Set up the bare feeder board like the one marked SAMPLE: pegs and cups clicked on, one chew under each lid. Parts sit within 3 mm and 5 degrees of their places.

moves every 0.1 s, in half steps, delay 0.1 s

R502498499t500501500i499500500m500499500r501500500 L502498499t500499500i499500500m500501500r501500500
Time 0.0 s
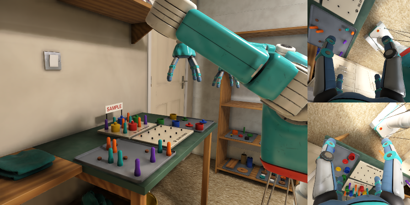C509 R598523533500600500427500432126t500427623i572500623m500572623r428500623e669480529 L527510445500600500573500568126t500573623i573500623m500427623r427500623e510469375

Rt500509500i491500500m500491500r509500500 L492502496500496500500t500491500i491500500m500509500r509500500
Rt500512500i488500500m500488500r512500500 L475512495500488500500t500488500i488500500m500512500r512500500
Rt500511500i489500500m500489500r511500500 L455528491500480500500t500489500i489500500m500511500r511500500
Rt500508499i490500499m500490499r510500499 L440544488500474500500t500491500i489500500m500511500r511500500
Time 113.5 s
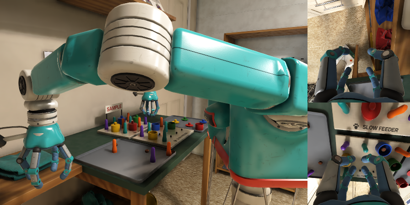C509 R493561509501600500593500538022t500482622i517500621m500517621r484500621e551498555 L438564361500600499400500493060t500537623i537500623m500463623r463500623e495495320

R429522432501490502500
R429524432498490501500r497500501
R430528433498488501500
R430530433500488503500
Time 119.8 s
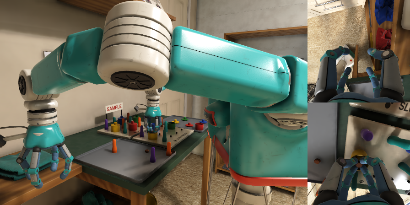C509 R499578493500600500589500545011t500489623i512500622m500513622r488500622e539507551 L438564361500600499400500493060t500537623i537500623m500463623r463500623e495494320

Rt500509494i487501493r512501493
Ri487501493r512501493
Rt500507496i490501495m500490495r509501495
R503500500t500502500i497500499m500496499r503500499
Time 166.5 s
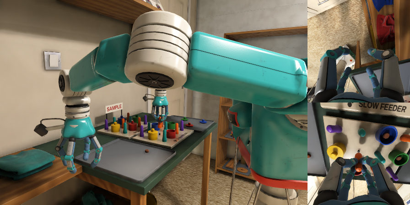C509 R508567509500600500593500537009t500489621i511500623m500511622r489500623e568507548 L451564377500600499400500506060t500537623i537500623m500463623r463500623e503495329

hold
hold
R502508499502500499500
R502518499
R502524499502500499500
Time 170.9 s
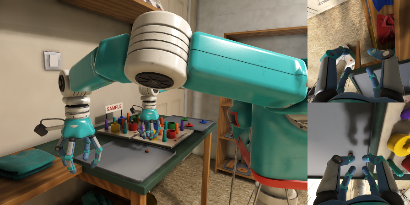C509 R495576464501600500596499528028t500479623i520500623m500520623r480500623e540515522 L451564377500600499400500506060t500537623i537500623m500463623r463500623e503495329

R494514471
R497508484
R499504496
hold
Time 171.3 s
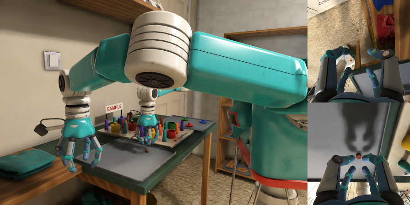C509 R493579459500600500596500527028t500479623i520500623m500521623r480500623e536518516 L451564377500600499400500506060t500537623i537500623m500463623r463500623e503495329

hold
hold
R503508500
R503520500500502500500
R501532502
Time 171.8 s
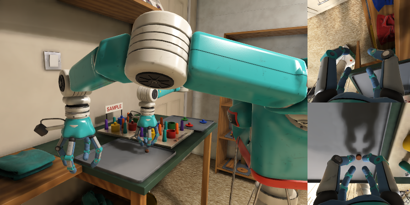C509 R493582459500600500596500526028t500479623i520500623m500521623r480500623e536519516 L451564377500600499400500506060t500537623i537500623m500463623r463500623e503495329

R501538502
R502532499
R502520499
hold
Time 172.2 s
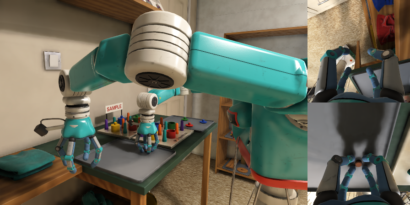C509 R493588459500600500597500526028t500480623i520500623m500521623r480500623e536522516 L451564377500600499400500506060t500537623i537500623m500463623r463500623e503495329

R501506502
Rt500505500i496500500m500496500r504500500
hold
Ri496500500
Rt500505500i496500500m500496500r504500500
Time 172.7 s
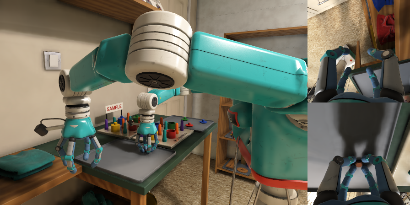C509 R493588459500600500597500526021t500483623i518500623m500518623r483500623e536522516 L451564377500600499400500506060t500537623i537500623m500463623r463500623e503495329

Rt500504500i496500500m500496500r504500500
Rt500504500i496500500
Rt500504500i496500500m500496500r504500500
Rt500501500i499500500m500499500r501500500
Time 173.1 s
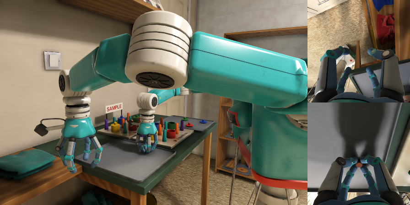C509 R493588459500600500597500526014t500487623i514500623m500515623r486500623e536522516 L451564377500600499400500506060t500537623i537500623m500463623r463500623e503495329

Rt500504498i494500497m500494497r506500497
Rt500508495i488500493m500488493r512500493
Rt500510494i486500492m500486492r514500492
Rt500509495
Rm500487494
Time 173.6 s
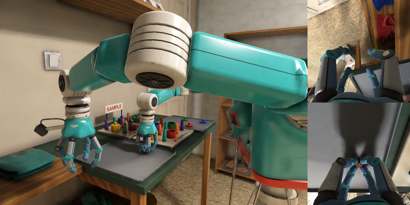C509 R493588459500600500597500526012t500489622i513500622m500513622r488500622e536522516 L451564377500600499400500506060t500537623i537500623m500463623r463500623e503495329

Rt500508496
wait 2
R504486502
R507464505
R512438514
R523424527
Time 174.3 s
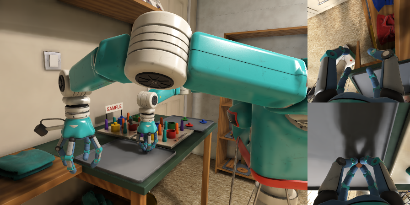C509 R494584460500600500597500526012t500488622i513500622m500513622r488500622e537519518 L451564377500600499400500506060t500537623i537500623m500463623r463500623e503495329

R532424544
R542434559499500498500
R550446568
R555458574
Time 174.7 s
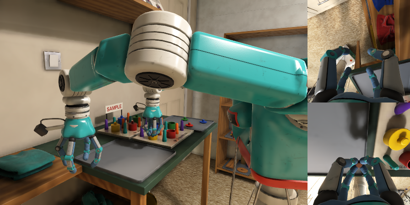C509 R501569470500600500597500526012t500488622i513500622m500513622r488500622e546511530 L451564377500600499400500506060t500537623i537500623m500463623r463500623e503495329

R556472578
R557484580
R557500580
R556512578e578488552
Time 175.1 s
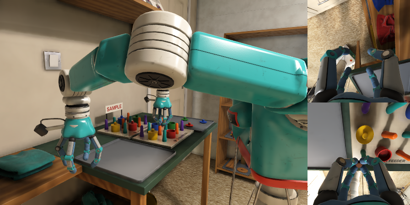C509 R511564485500600500597500526012t500488622i513500622m500513622r488500622e557508541 L451564377500600499400500506060t500537623i537500623m500463623r463500623e503495329

R547526565
R536534548
R522534529
R509528513
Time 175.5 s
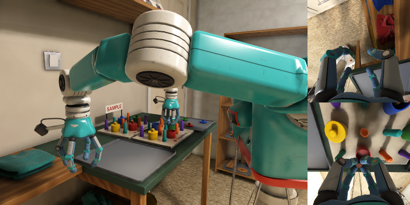C509 R522571499500600500597500526012t500488622i513500622m500513622r488500622e573508550 L451564378500600499400500506060t500537623i537500623m500463623r463500623e503495329

R504518505
R503508500
hold
hold
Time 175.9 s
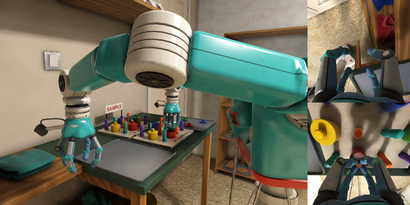C509 R523574500501600500597500526012t500488622i513500622m500513622r488500622e573509551 L451564377500600499400500506060t500537623i537500623m500463623r463500623e503495329

hold
R499504498
R499512498501500502500
R500516500
R502516499
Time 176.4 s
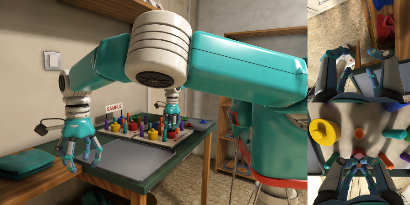C509 R522576500500600500597500526012t500488622i513500622m500513622r488500622e572510550 L451564377500600499400500506060t500537623i537500623m500463623r463500623e503494329

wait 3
R503498500t500504498i494500497m500493497r506500497
R503496500t500499500i499500500m500499500r501500500
Rt500498500i501500500m500502500r499500500
R502496499t500497500i503500500m500503500r497500500
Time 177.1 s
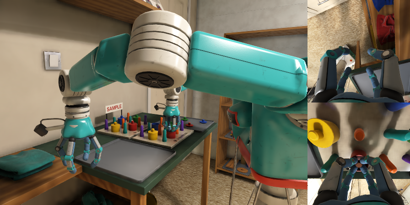C509 R522578500500600500597500526013t500487623i513500622m500514622r487500622e572511550 L451564377500600499400500506060t500537623i537500623m500463623r463500623e503495329

Rt500497500i504500500m500504500r496500500
Rt500496500i504500500m500505500r495500500
Ri505500500
Rt500496501m500505501r495500501
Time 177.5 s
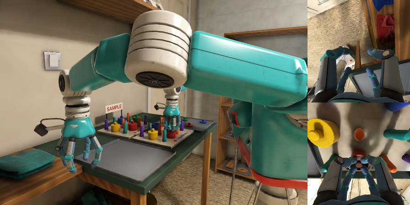C509 R522578500500600500597500526017t500485622i516500622m500516621r485500621e572511550 L451564377500600499400500506060t500537623i537500623m500463623r463500623e503494329

Rt500496501i505500501m500505501r495500501
Rt500495501m500506501r494500501
hold
Rt500491502i508500502m500510503r491500503
R503494500t500490502i510500502m500511503r489500503
R503490500t500486503i514500503m500515504r485500504
R502484499t500485503i516500503m500517504r483500504
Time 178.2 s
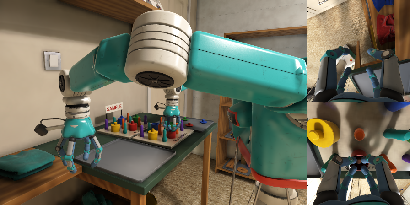C509 R522578500500600500597500526020t500484621i517500621m500516620r484500620e572511550 L451564378500600499400500506060t500537623i537500623m500463623r463500623e503495329

R502486499t500487503i513500503m500515503r485500503
Rt500498501i503500501m500507501r495500501
R501494502t500505500i496500500m500496500r504500500
Ri493500499m500492499r507500499
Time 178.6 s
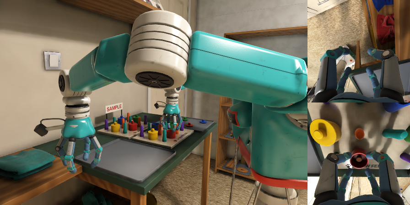C509 R522575500500600500596500526050t500470624i531500624m500533624r468500624e573510550 L451564377500600499400500506060t500537623i537500623m500463623r463500623e503494329

Rt500505499
R501494502r504500499
R505480506
R509464513
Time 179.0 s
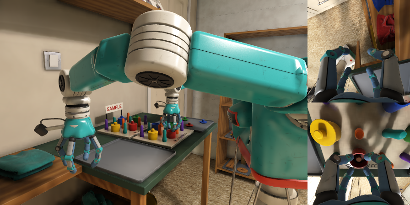C509 R522575500500600500596500526037t500475623i525500623m500526624r475500624e573509551 L451564377500600499400500506060t500537623i537500623m500463623r463500623e503494329

R520452533
R530448554m500499500
R540458571t500504499i494500498m500493498r506500498
R546474582t500501500i498500500m500498500r502500500
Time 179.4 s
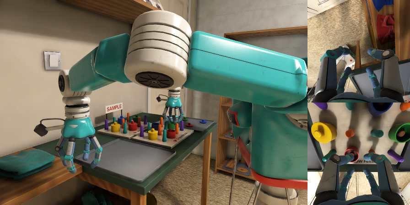C509 R526566507500600500597500526036t500476623i525500623m500525623r476500623e581504553 L451564377500600499400500506060t500537623i537500623m500463623r463500623e503494329

R548488588t500503499i494500498m500494498r506500498
R548496588t500499501i501500501m500501501r499500501
R548504588
R548510588
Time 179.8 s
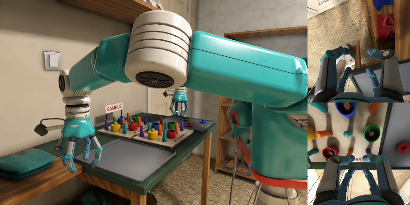C509 R537563527500600500596500526030t500478623i521500622m500521623r479500622e604496556 L451564377500600499400500506060t500537623i537500623m500463623r463500623e503495329

R548516588
R547518586m500501500
R546524585
R543526582
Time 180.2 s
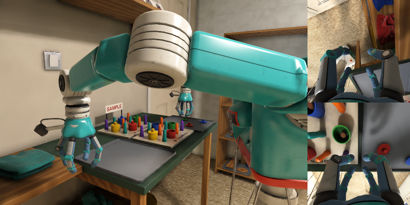C509 R547567546500600500597500526032t500477624i522500623m500522623r478500623e616492554 L451564377500600499400500506060t500537623i537500623m500463623r463500623e503495329

R539528574
R533524561
R524522540
R514518525
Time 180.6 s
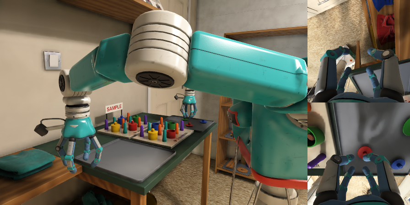C509 R554573559500600500597500526033t500477624i523500623m500523623r478500623e620490553 L451564378500600499400500506060t500537623i537500623m500463623r463500623e503495329

R508512512
R503504503
R502500499
hold
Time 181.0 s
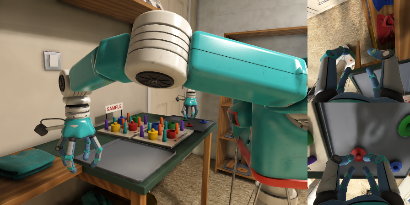C509 R556576563500600500597500526033t500477624i523500623m500523623r478500623e620490553 L451564377500600499400500506060t500537623i537500623m500463623r463500623e503494329

hold
R502508499
R503520497498500501500
R504532499
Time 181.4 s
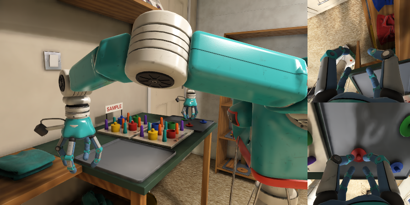C509 R556578562500600500596500526033t500477624i523500623m500523623r478500623e619491553 L451564377500600499400500506060t500537623i537500623m500463623r463500623e503494329

R503536500t500505500i496500500m500495500r505500500
R500530500t500506500i495500500m500494500
R500518500t500506500i495500500r506500500
R502506499t500506500i494500500m500494500r506500500
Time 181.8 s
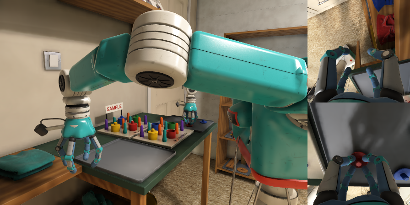C509 R556585563500600499596500526023t500482624i519500623m500518624r482500623e617494554 L451564378500600499400500506060t500537623i537500623m500463623r463500623e503494329

R502500499t500506500i494500500m500494500r506500500
Rt500506500i494500500m500494500r506500500
Rt500506500i494500500m500494500r506500500
Rt500500499i494500499m500494499r506500499
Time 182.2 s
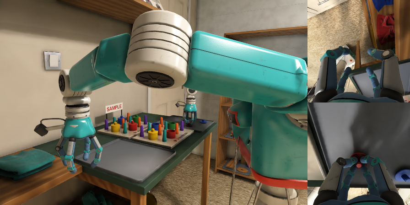C509 R556585562500600499597500526013t500487624i514500624m500513624r487500624e617494554 L451564377500600499400500506060t500537623i537500623m500463623r463500623e503494329

Rt500505497i494500497m500494497r506500497
Rt500511493i486500491m500485491r514500491
R502494499t500517491i479500486m500479486r521500486
R502476499t500517490i477500485m500477485r523500485
R499456496i478500486
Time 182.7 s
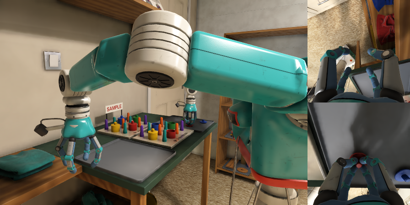C509 R556585562500600499596500526010t500489623i512500623m500511623r489500623e617494554 L451564378500600499400500506060t500537623i537500623m500463623r463500623e503495329

R489436478
R478426456r522500486
R467430436
R461440423
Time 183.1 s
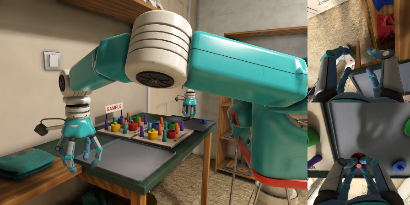C509 R553571556500600500597501526009t500489623i512500623m500511623r489500623e619490553 L451564377500600499400500506060t500537623i537500623m500463623r463500623e503494329

R456452414
R454462408
R451472405e438520511
R451480405
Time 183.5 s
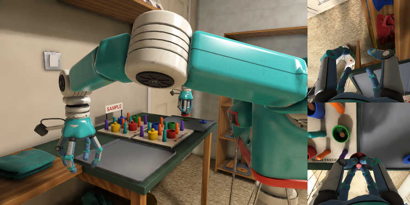C509 R543562538500600500597500526009t500489623i512500623m500511623r489500623e610494555 L451564377500600499400500506060t500537623i537500623m500463623r463500623e503495329

R451486405
R453496404
R451506402
R452514407
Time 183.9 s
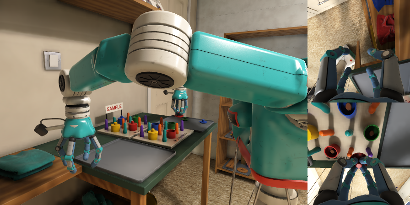C509 R532561517500600500596500526009t500489623i512500623m500511623r489500623e590500555 L451564378500600499400500506060t500537623i537500623m500463623r463500623e503495329

R458524420
R468530438
R482532460
R493528480
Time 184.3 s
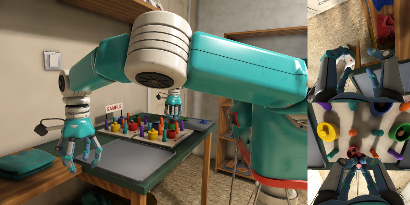C509 R523567502500600500596500526009t500489623i512500623m500511623r489500623e575506551 L451564377500600499400500506060t500537623i537500623m500463623r463500623e503495329

R499518493
R500508500
hold
hold
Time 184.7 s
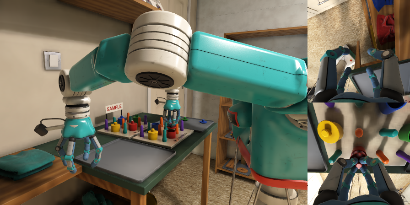C509 R522571500500600500597501526009t500489623i512500623m500511623r489500623e574508551 L451564377500600499400500506060t500537623i537500623m500463623r463500623e503495329

hold
R502504499502498499500
R500512500
R500516500500500497500
R500514500
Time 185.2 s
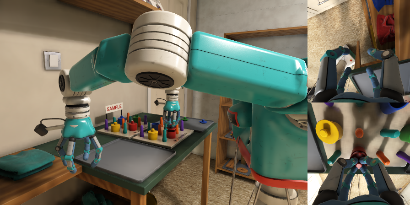C509 R522572500500600500596500527009t500489623i512500623m500511623r489500623e573509551 L451564377500600499400500506060t500537623i537500623m500463623r463500623e503495329

R502512499
R503508500
R503504500
hold
